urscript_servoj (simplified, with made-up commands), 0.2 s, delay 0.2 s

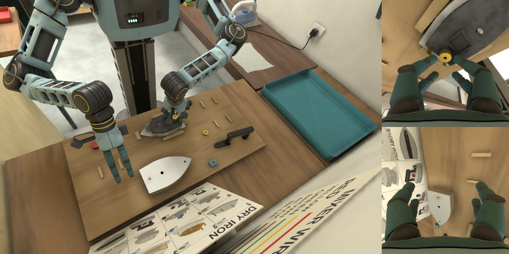R joints 30 45 -28 112 -140 92 34, 534 -269 934, 43 -3 -90, -90 -2 -43, 112, tips 19 -64 131, 19 64 131, -19 64 131, -19 -64 131. L joints 73 8 -90 83 -97 99 -56, 391 3 875, -22 19 -96, -66 -75 0, 28, tips 19 22 131, 19 -22 132, -19 -21 131, -19 22 131. Torso joints 710. Base. Camera 803 -249 1507, -42 36 -83, 49 86 13
right: servoj([0.5309, 0.7904, -0.4945, 1.9523, -2.4425, 1.6016, 0.5959])
right: rq_move(0)
right: set_thumb([0.019, -0.064, 0.131])
right: set_index([0.019, 0.064, 0.131])
right: set_middle([-0.019, 0.064, 0.131])
right: set_ring([-0.019, -0.064, 0.131])
left: servoj([1.2769, 0.1478, -1.5710, 1.4497, -1.6908, 1.7328, -0.9700])
left: rq_move(191)
left: set_thumb([0.019, 0.022, 0.131])
left: set_index([0.019, -0.022, 0.132])
left: set_middle([-0.019, -0.021, 0.131])
left: set_ring([-0.019, 0.022, 0.131])
set_torso([0.710])
set_base([0.000, 0.000, 0.0000])

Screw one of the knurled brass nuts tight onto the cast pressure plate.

right: rq_move(1)
left: servoj([1.1791, 0.2876, -1.4464, 1.5479, -1.6545, 1.5760, -0.0300])
left: rq_move(192)
left: set_index([0.019, -0.023, 0.132])
left: set_middle([-0.019, -0.022, 0.131])
left: set_ring([-0.019, 0.021, 0.131])
set_base([0.000, 0.000, -0.0001])
